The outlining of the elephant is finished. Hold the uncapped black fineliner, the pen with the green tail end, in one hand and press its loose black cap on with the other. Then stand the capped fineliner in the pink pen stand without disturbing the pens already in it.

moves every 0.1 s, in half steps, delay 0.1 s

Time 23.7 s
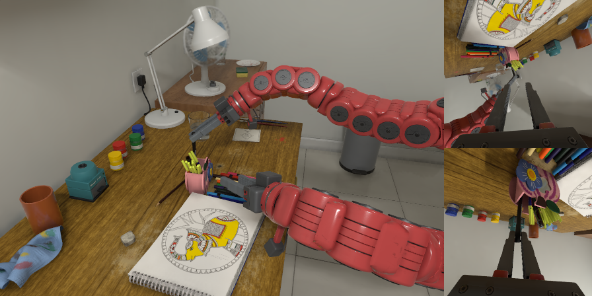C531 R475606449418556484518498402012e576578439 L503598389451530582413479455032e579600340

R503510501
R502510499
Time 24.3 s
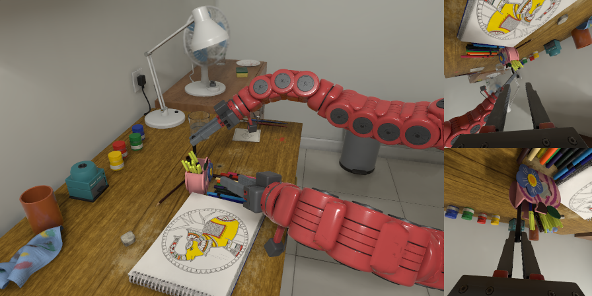C531 R475609449419556485518499402012e576579439 L503598389451530582413479455032e579600340

R502510499
R502512499
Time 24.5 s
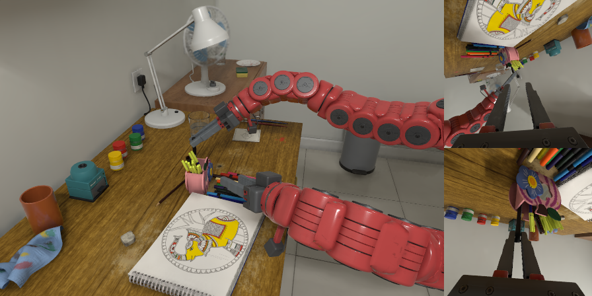C531 R475610449419556485518499402012e576580439 L503598389451530582413479455032e579600340

R502512499
R501512497
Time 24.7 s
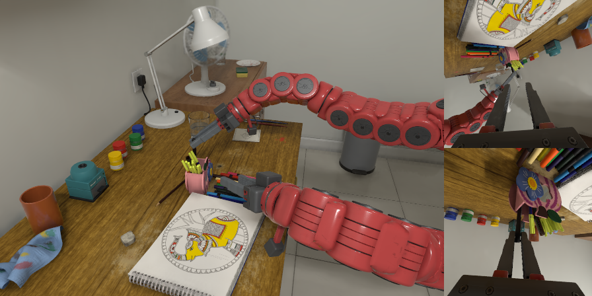C531 R475611449419556485518499402012e576580439 L503598389451530582413479455032e579600340

R501508497
hold
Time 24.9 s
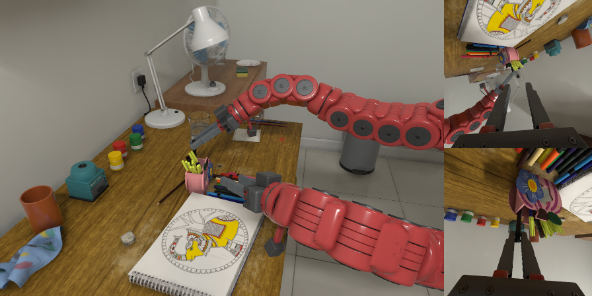C531 R475612449419556485518499402012e576581439 L503598389451530582413479455032e579600340

hold
hold
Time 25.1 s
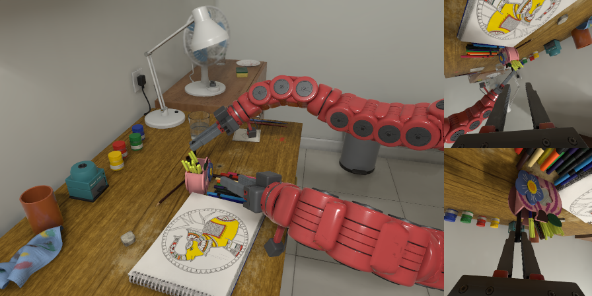C531 R475613449419556485518499402012e576582439 L503598389451530582413479455032e579600340

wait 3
R503500501
hold
hold
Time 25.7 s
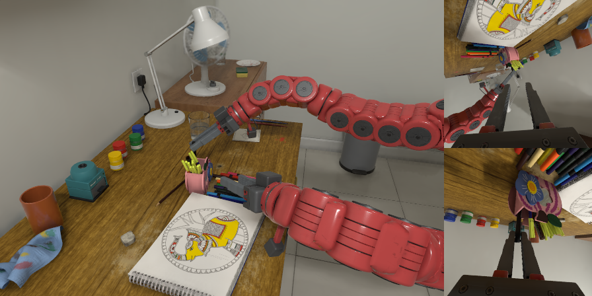C531 R475613449419556485518499402012e576582439 L503598389451530582413479455032e579600340

hold
R502500499500500500510
hold
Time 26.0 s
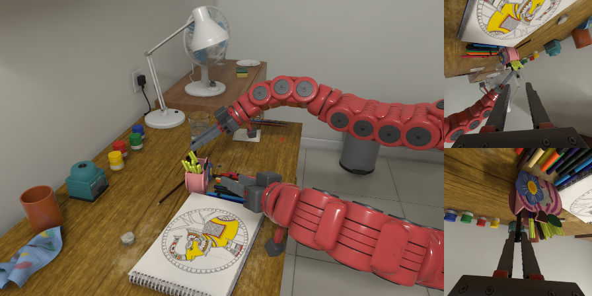C531 R475613449418556485518499402012e576582439 L503598389451530582413479455032e579600340

hold
hold
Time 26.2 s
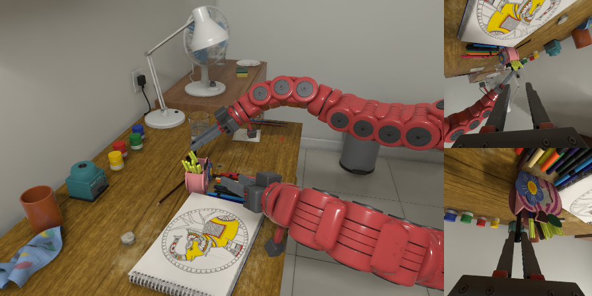C531 R475613449419556485518499402020e576582439 L503598389451530582413479455032e579600340

R504494498
R516480501
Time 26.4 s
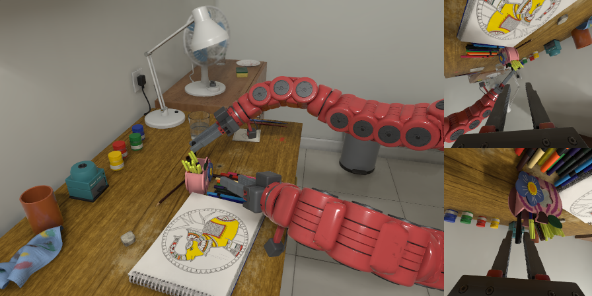C531 R475613449419556485518499402022e576582439 L503598389451530582413479455032e579600340

R533466504
R548444508
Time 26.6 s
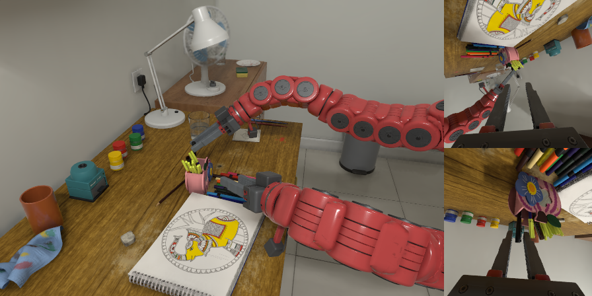C531 R476612449419556485518499402022e577582439 L503598389451530582413479455032e579600340

R560428510500500500540
R568410512500500500540
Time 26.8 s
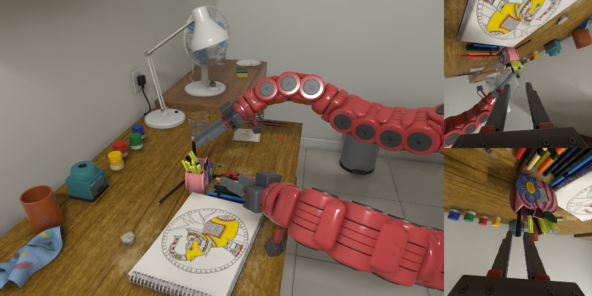C531 R480608450418556485518499402022e579583441 L503598389451530582413479455032e579600340

R569402512500500500540
R565402511498500501540
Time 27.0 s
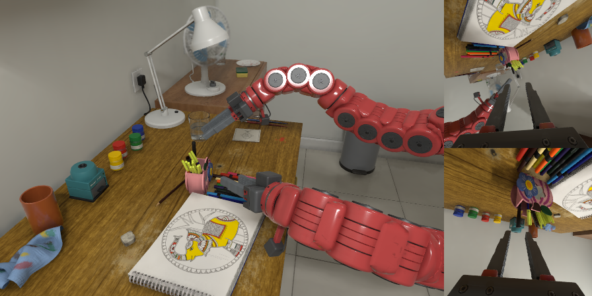C531 R485602451419556485517499401038e583583443 L503598389451530582413479455032e579600340

R557408509498498501535
R543420506
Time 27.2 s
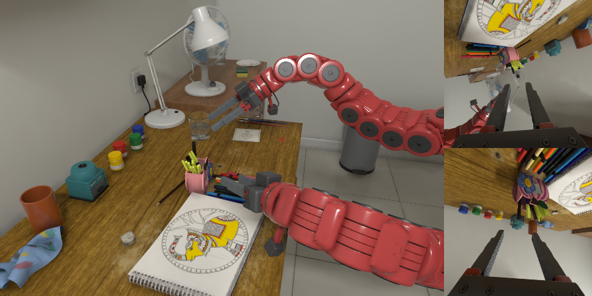C531 R490594452418556486517500401062e586581446 L503598389451530582413479455032e579600340

R533440504
R520458504500500500500
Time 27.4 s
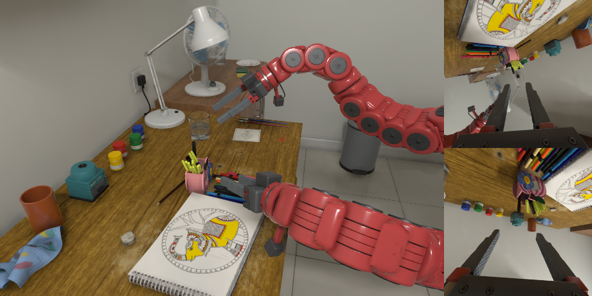C531 R494588452418556485517499402080e588578448 L503598389451530582413479455032e579600340

R512476501
hold
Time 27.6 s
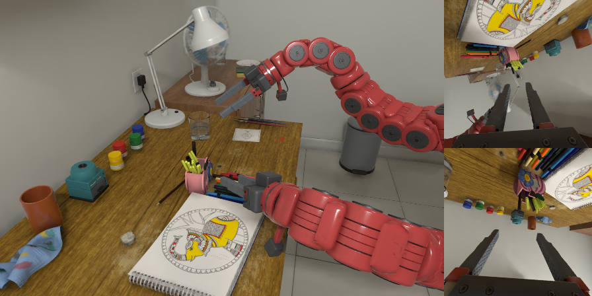C531 R495585453418556485517499402080e589576449 L503598389451530582413479455032e579600340

hold
hold
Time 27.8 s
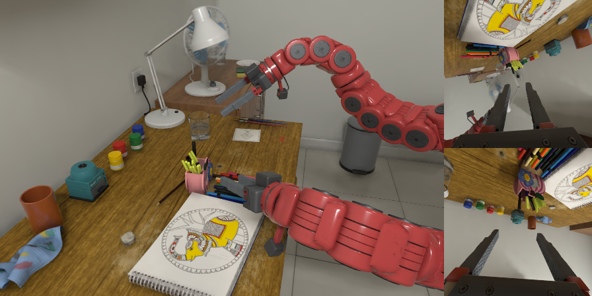C531 R495584453418556485517499402080e589575450 L503598389451530582413479455032e579600340

hold
hold
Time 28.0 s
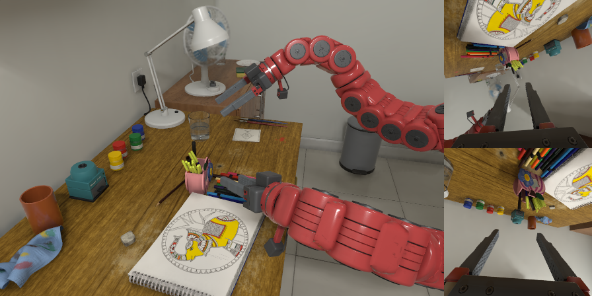C531 R495584453418556485517499402080e589575450 L503598389451530582413479455032e579600340

hold
hold
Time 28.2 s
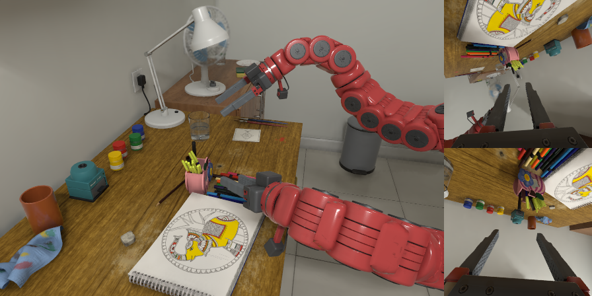C531 R495584453418556485517499402080e589575450 L503598389451530582413479455032e579600340

hold
hold
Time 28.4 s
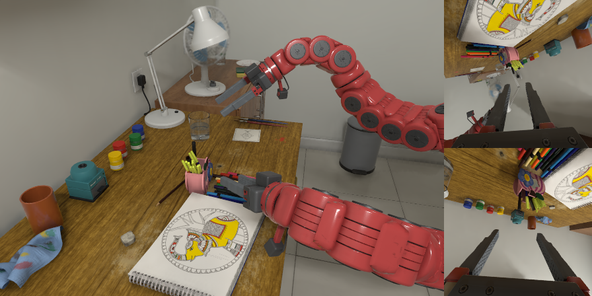C531 R495584453418556485517499402080e589575450 L503598389451530582413479455032e579600340

done
